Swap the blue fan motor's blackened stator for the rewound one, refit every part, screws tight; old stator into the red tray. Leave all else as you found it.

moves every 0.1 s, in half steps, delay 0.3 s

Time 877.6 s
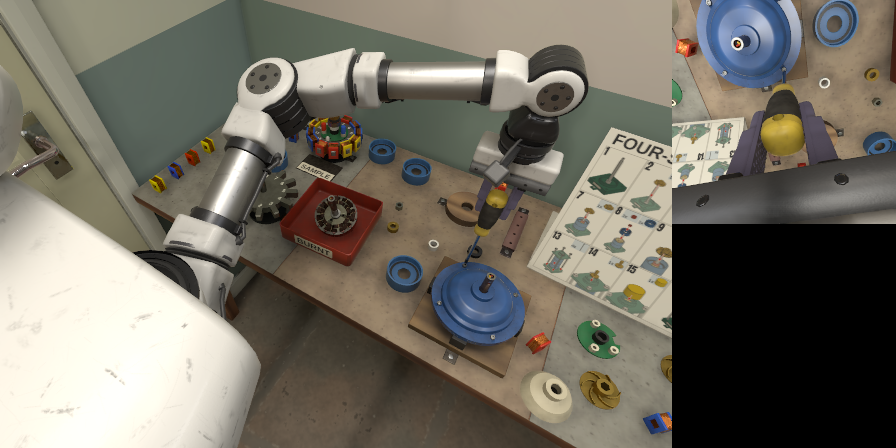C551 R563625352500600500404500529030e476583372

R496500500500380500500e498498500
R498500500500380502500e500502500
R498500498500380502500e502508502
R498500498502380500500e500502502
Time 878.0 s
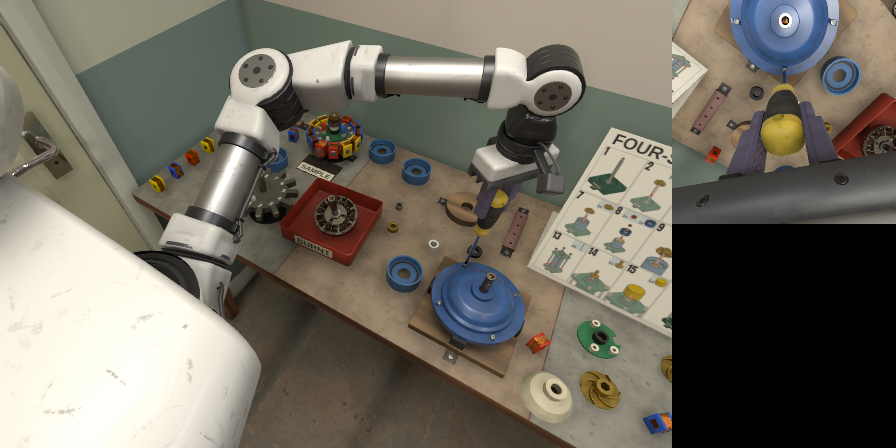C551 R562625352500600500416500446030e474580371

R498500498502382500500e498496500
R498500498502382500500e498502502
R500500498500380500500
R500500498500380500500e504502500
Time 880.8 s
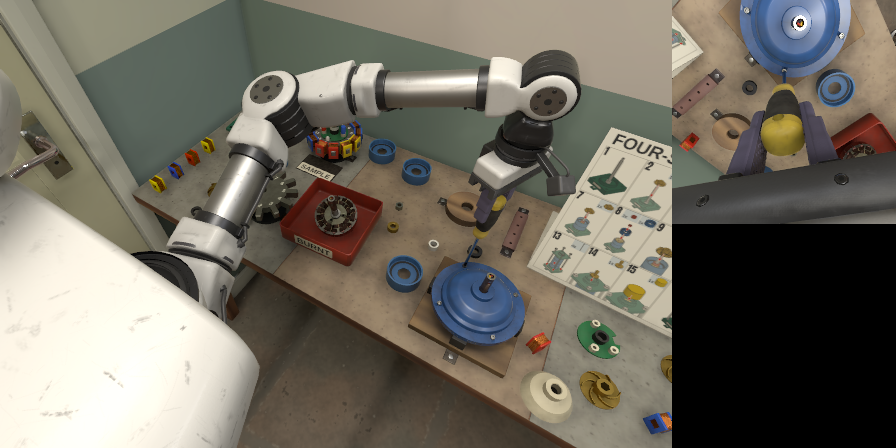C551 R562626352501600500407501464030e477591374

R502508500498622500500e502500500
R502508498500622500500e504498498
R502508498500622500500e506508500
R502508498500622500500e500500500
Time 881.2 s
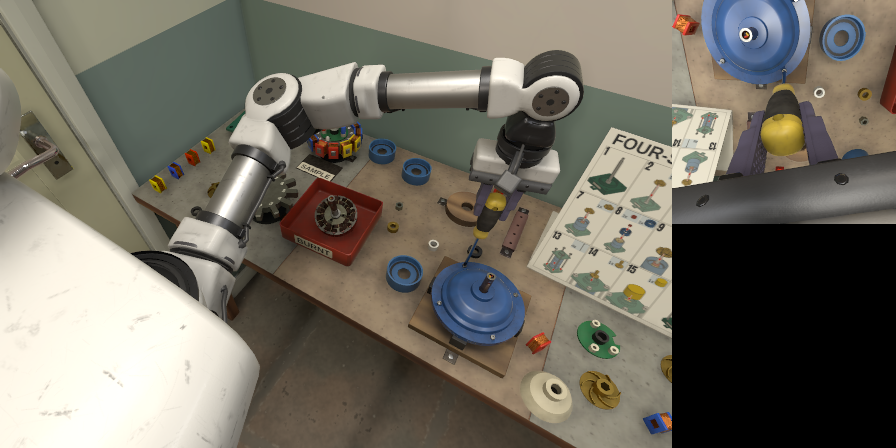C551 R563626352500600500412501547030e477591374

R500508500498614500500e498498500
R500508500500574500500
R500508500500530500500
hold
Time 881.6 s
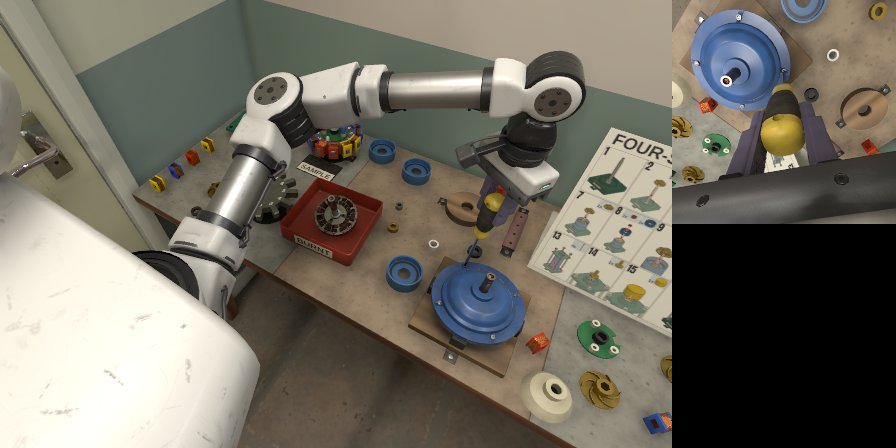C551 R563626352500600500484500599030e478590374

R500508500500502500500
R500506500
R500500500
R500494500500494500500
R500490502500454500500
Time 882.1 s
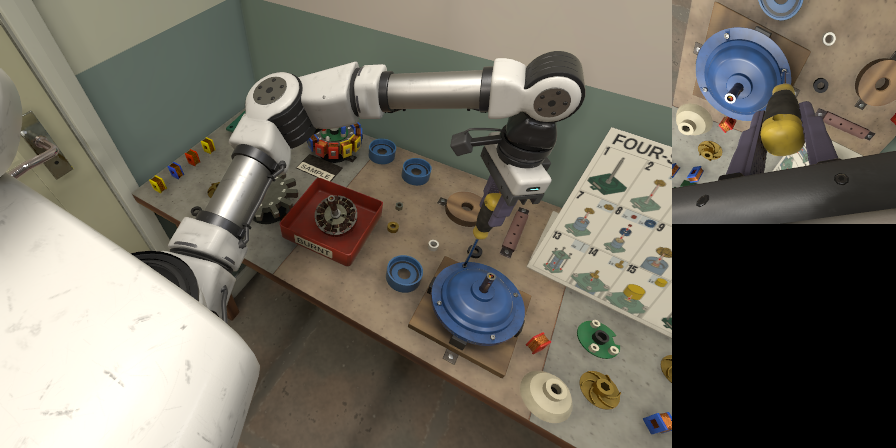C551 R563626352500600500489500599030e478591374

R500492502500410500500
R500496502502386500500
R500498502502380502500
R500500502500380500500
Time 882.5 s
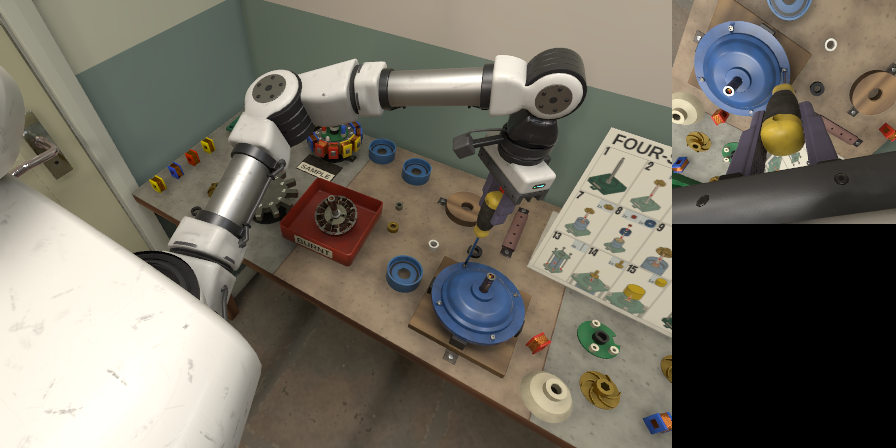C551 R563625352500600500449500586030e477588373

R498500502500380500500
R498500502500382500500
R498500502500382500500e496490498
R498498502502380500500e496494500
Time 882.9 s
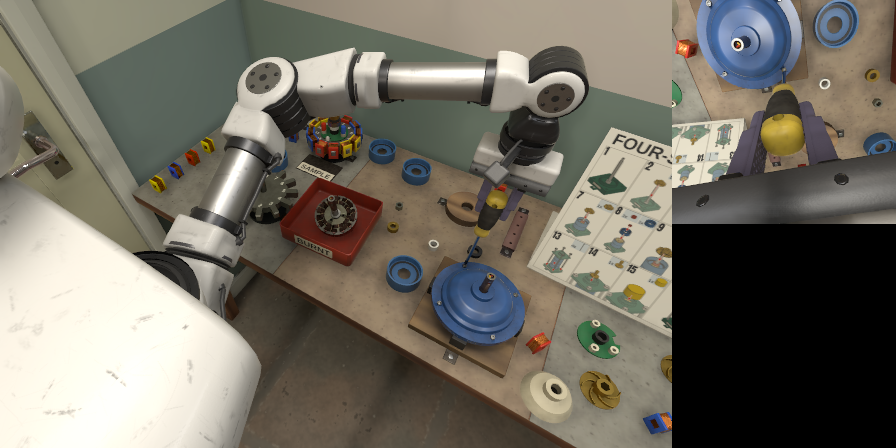C551 R563625352500600500404500528030e475582371

R496500500502380500500e500506504
R498500500500380500500
R498502498500380500500e500504502
R498498498500380500500
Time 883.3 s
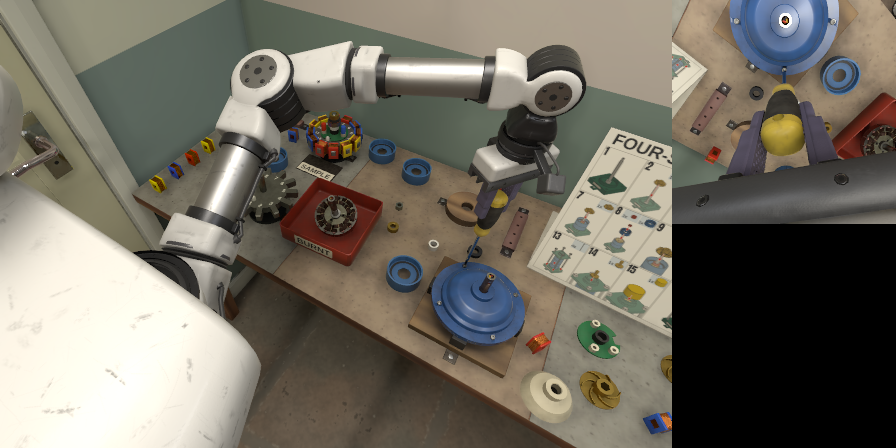C551 R562625352500600500422500438030e475581371

R498500496500382500500e500502500
R498498498502380502500e502502500
R500500498502380502500e504500498
R500500498502380500500e500500500
